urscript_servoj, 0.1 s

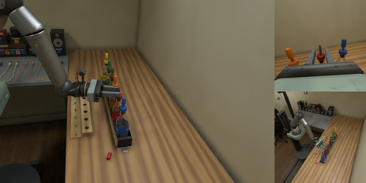R joints 13 38 0 123 0 -70 0, 661 -146 201, 97 -23 -3, -23 -97 0, 32. Torso joints 511. Base. Camera 516 -839 655, 27 80 -53, 96 -27 9
servoj([0.2308, 0.6652, -0.0016, 2.1524, -0.0043, -1.2178, 0.0047])
rq_move(181)
set_torso([0.511])
set_base([0.000, 0.000, 0.0000])

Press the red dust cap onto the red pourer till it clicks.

servoj([0.2312, 0.5882, -0.0056, 2.2144, 0.0105, -1.1225, -0.0008])
set_base([0.000, 0.000, -0.0002])
